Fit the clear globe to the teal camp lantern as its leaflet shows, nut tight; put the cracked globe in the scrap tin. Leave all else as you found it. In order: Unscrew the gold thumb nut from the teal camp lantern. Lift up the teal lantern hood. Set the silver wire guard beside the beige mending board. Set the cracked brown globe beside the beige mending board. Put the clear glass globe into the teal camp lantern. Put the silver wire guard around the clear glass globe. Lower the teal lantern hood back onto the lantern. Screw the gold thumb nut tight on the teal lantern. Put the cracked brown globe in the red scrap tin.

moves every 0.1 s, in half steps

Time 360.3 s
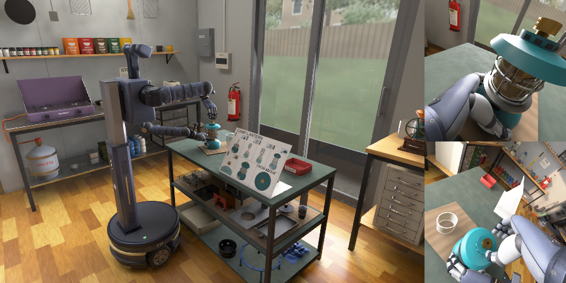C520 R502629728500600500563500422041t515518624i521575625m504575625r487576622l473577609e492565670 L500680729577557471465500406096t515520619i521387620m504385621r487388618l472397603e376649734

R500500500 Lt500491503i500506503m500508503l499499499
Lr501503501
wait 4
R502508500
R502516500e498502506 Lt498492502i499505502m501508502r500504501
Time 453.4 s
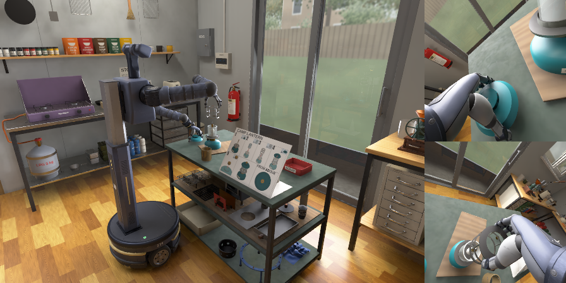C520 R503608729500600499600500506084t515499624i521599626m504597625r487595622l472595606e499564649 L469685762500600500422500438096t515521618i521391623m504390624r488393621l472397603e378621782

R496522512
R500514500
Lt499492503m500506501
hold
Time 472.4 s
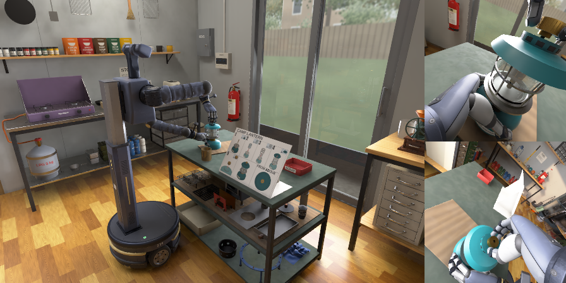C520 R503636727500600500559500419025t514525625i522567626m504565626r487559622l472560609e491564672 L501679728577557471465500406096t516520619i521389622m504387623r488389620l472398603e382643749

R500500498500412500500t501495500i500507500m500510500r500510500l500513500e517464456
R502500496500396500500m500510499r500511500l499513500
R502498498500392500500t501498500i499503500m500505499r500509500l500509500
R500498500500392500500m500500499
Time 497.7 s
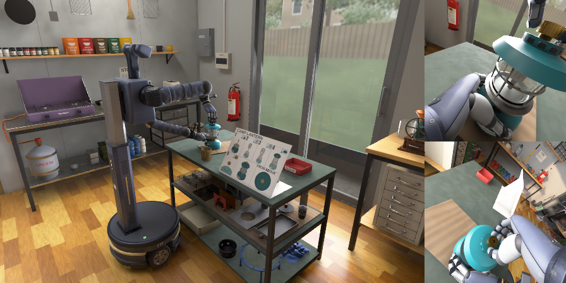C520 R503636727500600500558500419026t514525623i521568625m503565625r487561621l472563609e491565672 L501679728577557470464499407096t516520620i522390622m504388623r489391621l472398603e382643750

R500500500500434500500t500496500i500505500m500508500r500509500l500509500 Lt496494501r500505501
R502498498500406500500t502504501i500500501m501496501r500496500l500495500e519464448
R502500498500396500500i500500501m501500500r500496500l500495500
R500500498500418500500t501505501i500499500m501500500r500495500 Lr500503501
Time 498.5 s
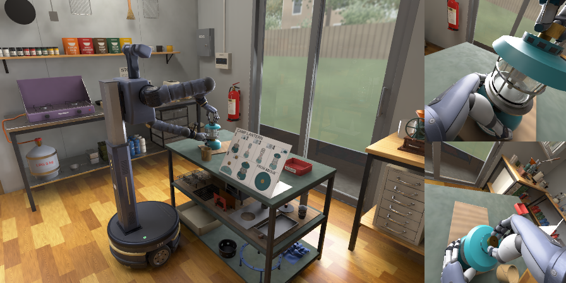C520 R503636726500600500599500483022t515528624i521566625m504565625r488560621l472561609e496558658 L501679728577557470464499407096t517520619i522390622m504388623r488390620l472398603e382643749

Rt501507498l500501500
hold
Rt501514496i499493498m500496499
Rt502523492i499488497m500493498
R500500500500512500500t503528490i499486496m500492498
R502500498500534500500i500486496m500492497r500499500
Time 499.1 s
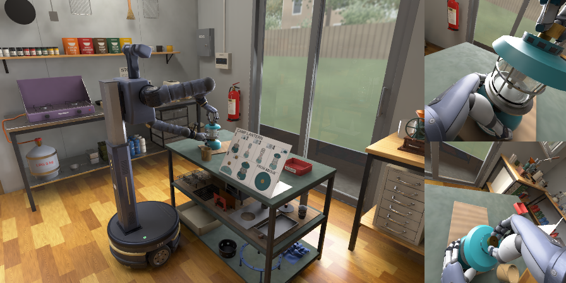C520 R503636726500600500598500480020t514530624i521565625m504564625r487560621l472562609e496558659 L501679728577557470464499407096t517520619i522390622m504388623r488390620l472398603e382643749

R502500500500548500500t505527490i499485495m501491497l500499500e489508534 Lt494494501r501504501
R500500500500552500500
R500500498500554500500
R500500498500554500500
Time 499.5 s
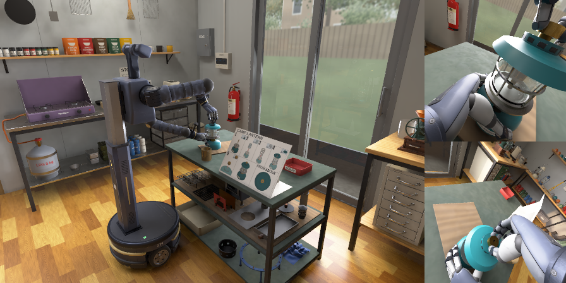C520 R503636727500600500583500445019t512530624i521565625m504565626r487559621l472561609e494561666 L501679728577557470464499407096t516520619i522390622m505388623r489390620l472398603e382643749

R500500498500552500500
R500500498500552502500e487512532
R498500498500540502500t508526490m500490496
R498500500500520500500
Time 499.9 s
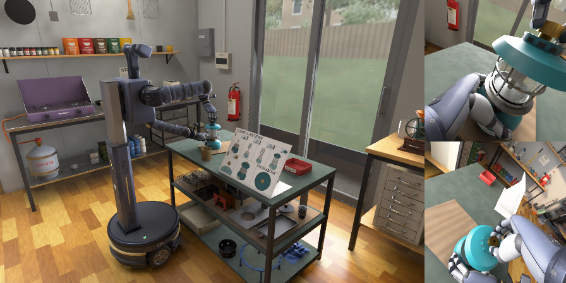C520 R503636727500600500560500420019t511531623i521565625m504565626r487559621l472561609e491564671 L501679728577557470464499407096t516520619i522390622m505388623r489390620l472398603e382643749

hold
Rt510526490
hold
R498500498t505514496i499493498m500495498
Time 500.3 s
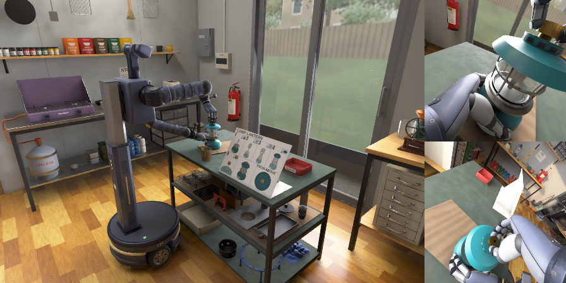C520 R503636727500600500556500417018t511531623i521565625m504565626r487559621l472561609e491564672 L501679728577557470464499407096t516520619i522390622m505388623r489390620l472398603e382643749

R498500496t499500500i500499500m500500501
R498500494t499499500i500501500m500502500r500502500l500502500e500490498
Rt500498500i500503500m500503500r500503500l500503500
R498500498500480500500t500498500i500504500m500505500r500505500l500505500e500480496
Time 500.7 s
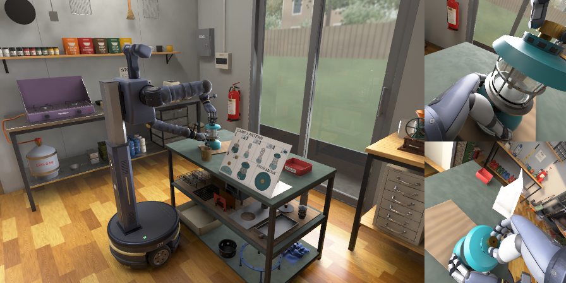C520 R503636726500600500556500417023t511528624i522566625m504566626r487560621l472562609e491563672 L501679728577557470464499407096t516520619i522390622m505388623r489390620l472398603e382643749

R500500500500448500500t500493500i500507500m500507500r500511500l500510500
R502500498500428500500t503501500i499500500m500494499r500495500l500495500
R500500498500420500500t504501500i499500500m500493499r500495500l500495500e515472456
R500500500500438500500t503502500i499500500m500494499r500495500l501494500
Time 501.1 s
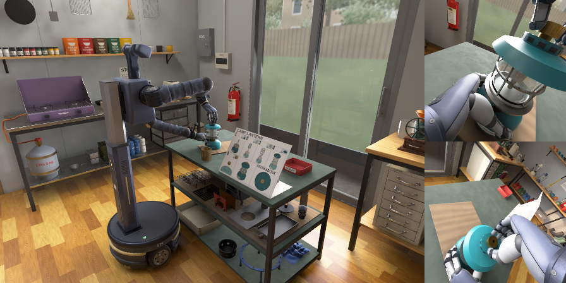C520 R503636726500600500588500453026t514526624i521570625m504565625r487561622l472562609e493557665 L501679728577557470464499407096t516520619i522390622m505388623r489390620l472398603e382643749

R500500500500470500500m500495500r500495500l501494500
Rm500495500r500495500
Rl500494500
Rt500502500i500498500m501500500r500503500l500501500
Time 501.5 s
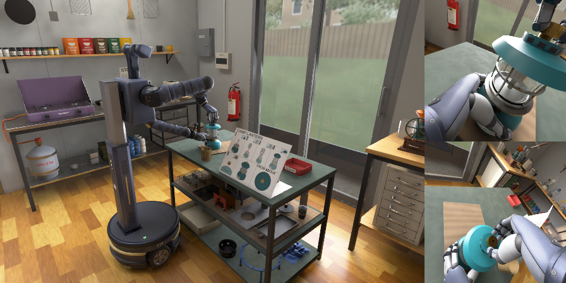C520 R503636726500600500594500465025t515526624i521571625m503561626r487556622l473557610e494556662 L501679728577557470464499407096t516520619i522390622m505388623r489390620l472398603e382643749

Rt501508498i500495499m501499498l500506500
Rt501510498i500495499m501498499
R500500502t501506499i500497499m500498499
Rt500507499i500497500m500496499l500501500
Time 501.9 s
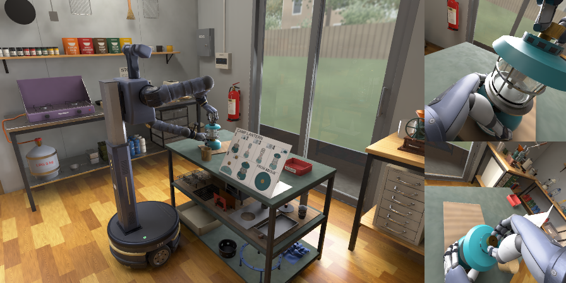C520 R503636726500600500594500465021t515529624i521567625m504562625r487560622l472562610e494556662 L501679728577557470464499407096t516520619i522390622m505388623r489390620l472398603e382643749

Rt501512497i500494499m500494498
R502500502500504500500t501518495i500492498m500492497
R502500502500518500500
R500500500500532500500t502520494i500491498m501491497r500498500l500498500 Lt496494502m499507502r500503501
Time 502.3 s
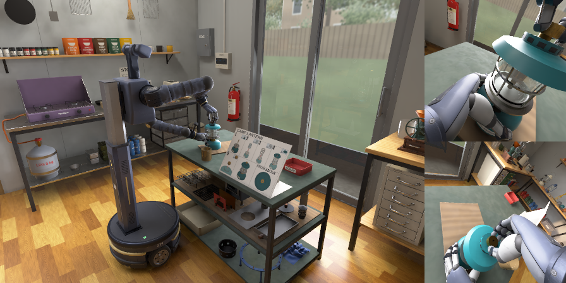C520 R503636726500600500590500456019t513530624i521566625m504562625r487560622l472562610e494557663 L501679728577557470464499407096t516520619i522390622m505388623r489390620l472398603e382643749

R500500500500540500500t504522492i500490497
R500500500500540500500t505525491i499489497m501489496e489506528
R500500500500540500500t507526490i499488496m500488495
R500498500500540500500t508525491
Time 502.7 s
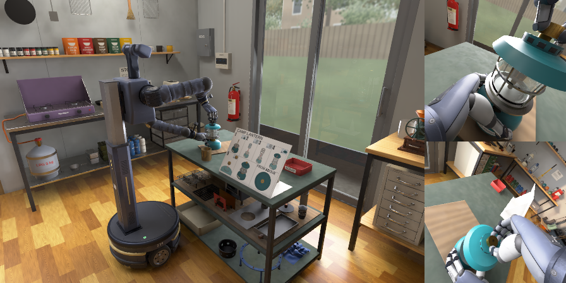C520 R503636726500600500573500431016t511531623i522565625m504561626r487558622l472560610e492559669 L501679728577557470464499407096t516520619i522390622m504388624r488390620l472398603e382643749

R502498500500540502500
R502500500500538502500
R500500500500524500500t511525491
hold
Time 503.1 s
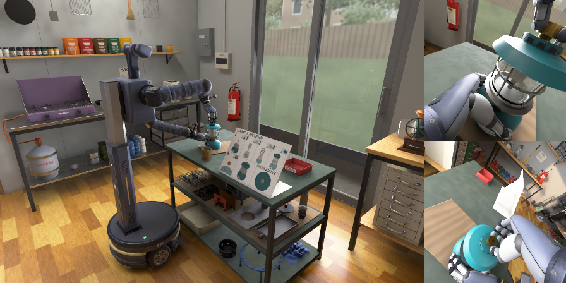C520 R503636726500600500557500418016t509532623i522565625m503560625r487558622l472560610e491562672 L501679728577557470464499407096t516520619i522390622m504388624r488390620l472398603e382643749

R500498500500502500500t513525491
hold
Rt514525490i498487496
hold
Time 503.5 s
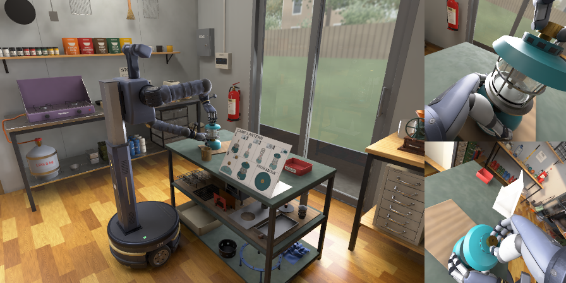C520 R503636726500600500557500418016t510532623i522566625m503560625r487558622l472560610e491562672 L501679728577557470464499407096t516520619i522390622m504388624r488390620l472398603e382643749

Rt515525490
hold
R502498500
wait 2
L500500500500500500500
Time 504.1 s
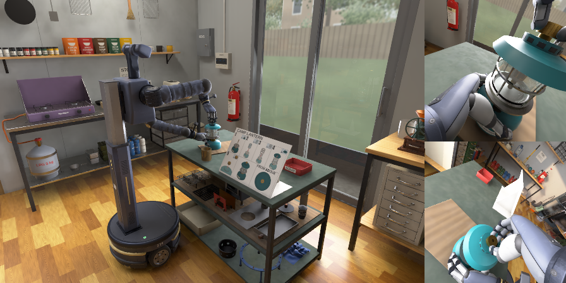C520 R503636726500600500557500418016t512532623i522566625m503559625r487558622l472560610e491562672 L501679728577557470464499407096t516520619i522390622m504388624r488390620l472398603e382643749

Rt515525490i497486495m501491496
hold
hold
Rt509516495i499491498m500495498 Lt497496501i500501501m500505501r500502501
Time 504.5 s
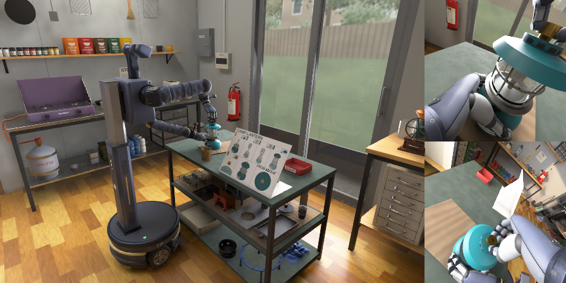C520 R503636726500600500557500418016t513531624i521566625m504559625r487558622l472560610e491562672 L501679728577557469463499407096t516520619i522390622m504388624r488390620l472398603e382643750

Rt501503500i501498500m500499500 Lt500499500i500501500m500501500r500501500l500499500
Rt499499500i501501500m500502500r500501500l500501500 Lt500501499i500499499m500499499r500499499
Rt499498500i500502500m500503500r500503500l500503500 Lt500503498i500498498m500498498r500498498l500498499
Rt500497500i500504500m500504500r500505500l500505500 Lt499504498i500496498m500497498r500496498l500497498
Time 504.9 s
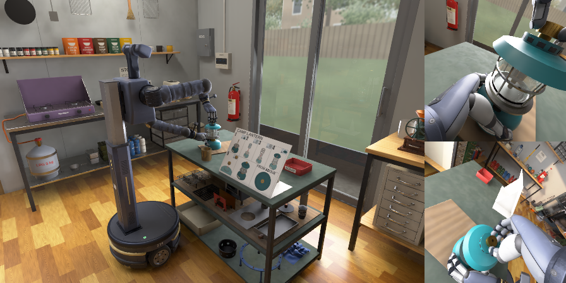C520 R503636726500600500556500417020t511529624i522568625m503561625r487559622l472561610e491562672 L501679728577557470464499407096t517521618i522389621m504386622r488389619l472397603e382643750

Rt502494500i500506500m500509500r500509500l500509500 Lt500506497i500494496m500492495r500491495l500493495
Rt503486500i500512500m500516500r500517500l500514500 Lt498510493i499486490m500488490r500484488l498482484
Rt503488500i499509500m501513500l500513500 Lt496512490i499485488m500486487r500487490
Rt502493500i499504500l500510499 Lt498508492
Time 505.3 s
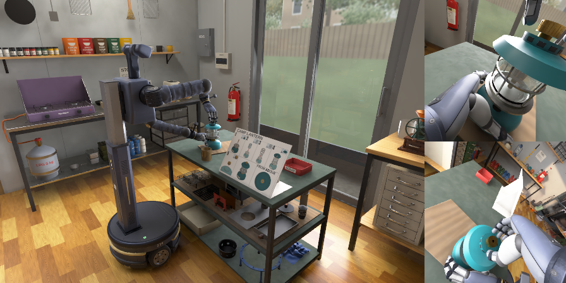C520 R503636726500600500556500417044t514518624i522578625m503575626r487575622l472575610e491562672 L501679728577557470464499407096t514532612i521376612m504374613r488375609l471383592e382643749

Ri500499500 Lt501504494m500495495r499495495
Ri500498500l500502500 Li500498498l499496496
Lt501501499l499496495
Ll499496495
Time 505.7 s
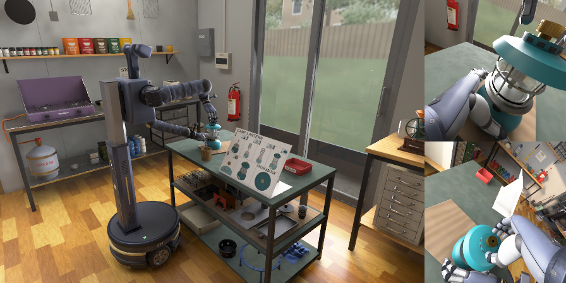C520 R503636726500600500556500417046t515516624i521578625m504577626r487578622l472580609e491562672 L501679728577557470464499407096t515536606i521371607m504369608r487370605l470378587e382643749

hold
hold
hold
R500494500
R500482500
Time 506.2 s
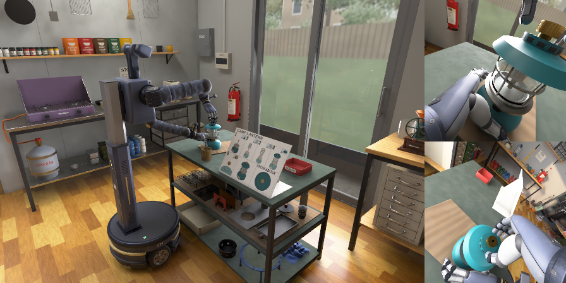C520 R503635726500600500556500417046t515516624i521577625m504577626r487578622l472580609e491562672 L501679728577557470464499407096t515537606i521370607m504369608r487370604l469375584e382643749

R500462500 L496498502
R500436500e492448498 L484490508502498502500
R496432490502498498500t500493500i500507500m500507499r501507500l500507500e494436484 L466478513
R487462462510492490500t500485500i500515500m500515499r501515500l501512499e511450450 L444460521
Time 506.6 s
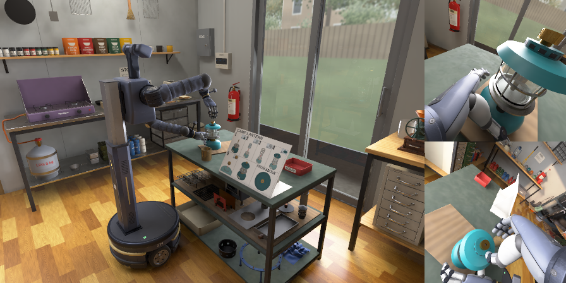C520 R503624725501600501557500418048t515515624i521579625m504579625r487579622l472582610e490552670 L497677729576558471465500406096t515537606i521370607m504369608r487370604l469375584e379643752

R481506436518486482500t500478500i500519500m500522500r500522500l500517496 L425450527
R480536420522482478500i500515500r500516499 L414450522500500500500
R479548422522482480500i500509500m500509500r500509499l499508496 L414462514500498502500t500495505i500507506m500507506r500506506l502505506e429496539
R479544438516484486500l500504498e529548427 L428478507500494502500t500488510i500512510m500512510r500512510l503509510e446498523
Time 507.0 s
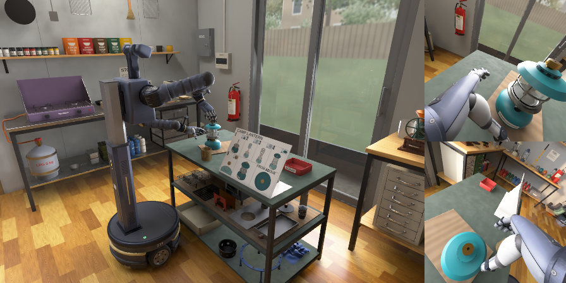C520 R499629710514597518567504426091t515493624i521599625m504600625r488600621l472598606e496549652 L479667734576558472466500406096t515536607i521371608m504371609r487370606l470376585e363643762

R483534452512488488500e533604423 L442490501502494504500m500512510r500512510e458502507
R489532456512492488500e525618422 L446498499502494506500t500490507i500512509m500512509r500513509l501510509e462504503
R491536446516490486500e512610416 L438496497502492506500t500494504i500512508m500513508r500512508l500511509e456502501
R483548430520486482500e498608396 L414498494502488506500t500496502i500512507m500513506r500513506l500511508e440504499
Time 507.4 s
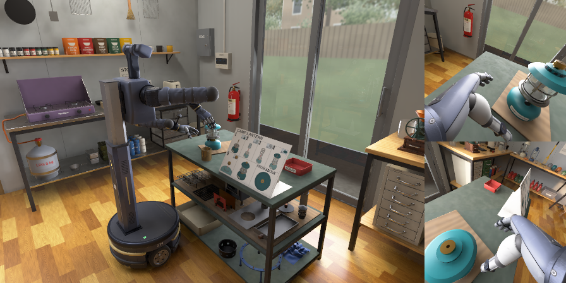C520 R497637700521593529574505432092t515493624i521600625m504600625r488601621l472601604e501572635 L466665734575562477471500404096t515523617i521386620m504386622r487386618l472389597e354643763

R478556418524482478500e482598380 L396500492502488508500t500496502i500514506m500513504r500513503l500510507e430502497
R476558414524482476500e468580373 L390500490502488508500t500495502i500513503m500512501r500512501l500511506e426500495
R478558416524482476500e454564371 L392500490502486508500t500493504i500510501m500512500r500513500e426496493
R479556422524482478500e440550371 L394502492502486508500t500492504i500511500m500512500r500513500e428492491
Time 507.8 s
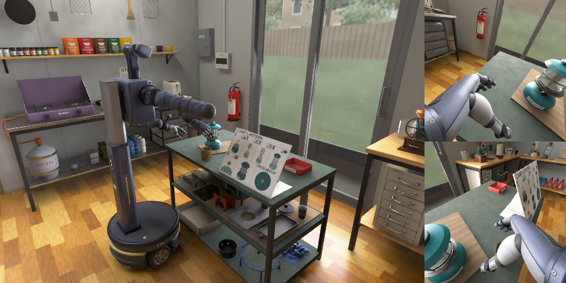C520 R492649682530582549583503444092t515493624i521600625m504600625r488601621l472601604e494590607 L442665733573566485481499402096t515517621i521403626m504403625r487403621l472402606e338643762

R481546434520484480500e438534389 L396500492502486508500t500489504i500511500m500512500r500513500e428488491
R487530454514488486500e449520421 L398500492502488508500t500487502i500512500m500512500r500513500l501504502e432484493
R494516474508494492500e467510453 L414502494502490508500t500490501i500511500m500512500r500512500l501512503e442484493
R498508490504498496500e484506482 L440502497502492506500t500488500i500511500m500512500r500506500l501519503e460488493
